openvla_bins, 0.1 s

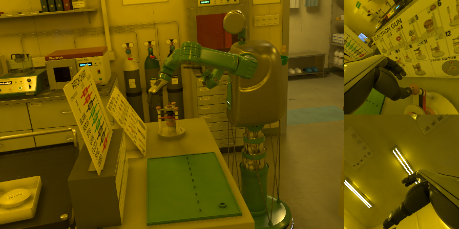R 100 -354 2185, -95 -31 1, 29 -90 -34, 96, tips 15 -12 123, 21 106 124, 4 106 125. L -83 -49 1829, 8 95 32, 72 -27 64, 33, tips 16 -24 124, 24 -72 126, 7 -72 125. Base. Camera 702, -8 -95 -31

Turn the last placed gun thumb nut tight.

128 128 128 128 128 128 255 128 128 128 128 128 128 128 128 128 129 130 131 128 128 128 92 128 128 128 128 128 128 128 128 128 128 128 128
